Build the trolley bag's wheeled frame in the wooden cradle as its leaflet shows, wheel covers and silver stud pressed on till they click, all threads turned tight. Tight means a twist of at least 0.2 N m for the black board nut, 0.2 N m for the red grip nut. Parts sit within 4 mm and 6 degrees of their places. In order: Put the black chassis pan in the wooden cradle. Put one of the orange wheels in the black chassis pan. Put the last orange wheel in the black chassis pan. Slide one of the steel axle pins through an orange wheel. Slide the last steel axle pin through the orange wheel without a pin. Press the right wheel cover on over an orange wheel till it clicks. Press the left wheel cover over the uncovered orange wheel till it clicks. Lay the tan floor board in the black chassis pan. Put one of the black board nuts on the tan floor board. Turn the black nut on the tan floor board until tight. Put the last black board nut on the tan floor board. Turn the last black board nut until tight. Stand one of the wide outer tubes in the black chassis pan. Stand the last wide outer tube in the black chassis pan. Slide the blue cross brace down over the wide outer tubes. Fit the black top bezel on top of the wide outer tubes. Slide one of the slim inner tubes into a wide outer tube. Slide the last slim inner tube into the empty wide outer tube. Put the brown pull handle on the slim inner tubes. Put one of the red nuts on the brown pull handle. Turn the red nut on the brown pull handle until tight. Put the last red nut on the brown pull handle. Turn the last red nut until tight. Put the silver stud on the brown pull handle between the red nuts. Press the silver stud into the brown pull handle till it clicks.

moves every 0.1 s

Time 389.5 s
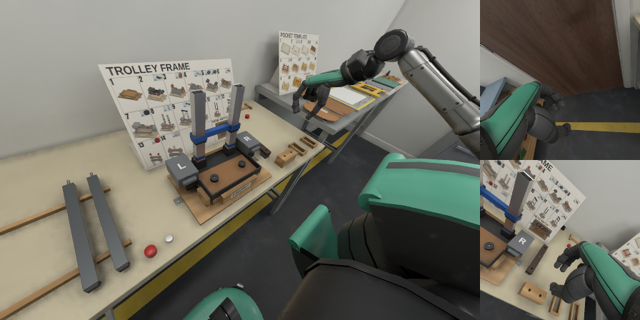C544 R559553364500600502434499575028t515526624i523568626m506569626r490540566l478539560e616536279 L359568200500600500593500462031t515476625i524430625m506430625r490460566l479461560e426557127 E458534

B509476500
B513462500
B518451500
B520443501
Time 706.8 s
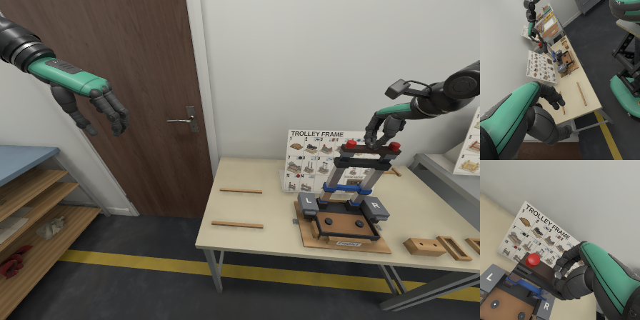C539 R599565350501600499509501600009t514535623i523559625m505559625r490543556l478542551e624525245 L424542330501600501400501491038t515480625i524427625m507426626r490460566l479461560e381544268 E505535

R500503499
R500506500
R500509500
R501511500
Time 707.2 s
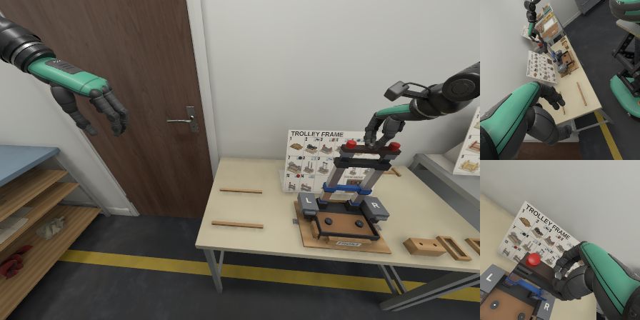C539 R599566351501600500509500600009t514534623i523558624m505558624r490543556l478542551e624525246 L425542330501600501400501491038t515480625i524427625m507426626r490460566l479461560e381544268 E505535

hold
R501509500
R501505500
R501501500
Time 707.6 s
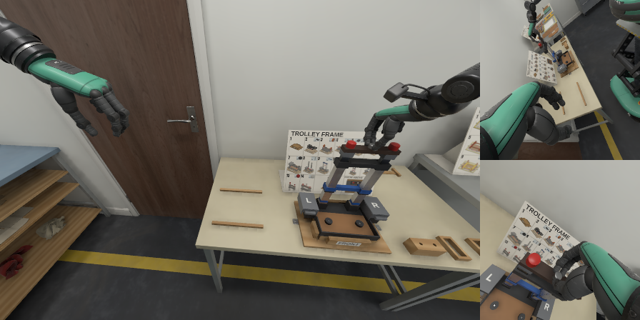C539 R599566351501600500509500600009t513534623i523557624m505558624r490543556l478542551e625525246 L425542330501600501400501491038t515480625i524427625m507426626r490460566l479461560e382544268 E505535

R501496500
R501493500
R500493500
R500496499
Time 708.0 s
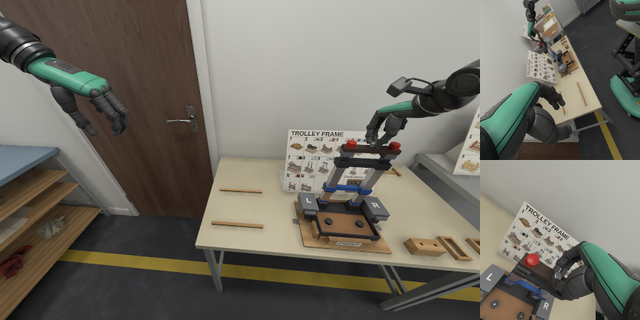C539 R599564350501600499509501600009t513534623i523557624m505558624r490543556l478542551e624525245 L424542330501600501400501491038t515480625i524427625m507426626r490460566l479461560e381544268 E505535

Rt504527489m500486493
hold
hold
R500502500t505532485i498485494m499484491
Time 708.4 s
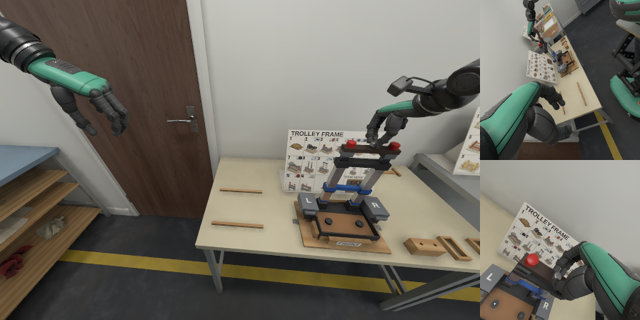C539 R599564350501600499509501600009t513534623i523557624m506558624r490543556l478542551e624525245 L425542330501600501400501491038t515480625i524427625m507426626r490460566l479461560e381544268 E505535

R499504500t504526490i498488496m499487494
R499504499t501509497i499496498m500496498
Rt500498500i500500499m501500500
R500502500t500498500i500501500m501501500
